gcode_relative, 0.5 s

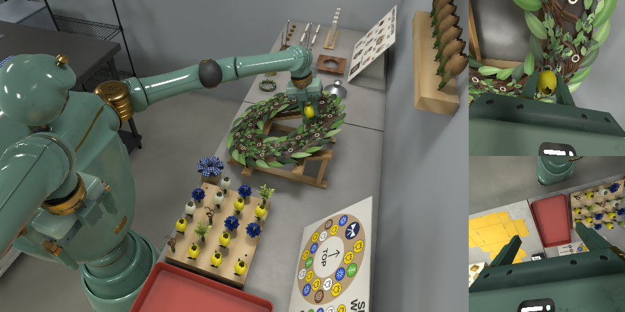R 306 -165 432, 0 0 -100, 0 100 0, 110. L 607 561 238, 34 -1 -94, 94 1 34, 33. Base. Camera 662 -338 971, -24 62 -75, 94 35 -1

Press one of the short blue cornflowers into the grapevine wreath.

T2 G91 G1 X-0.3 Y-0.1 Z2.0 A0.1 B0.1 C-0.4 S52.2
M100 (base) 0.1 0.0 -0.1
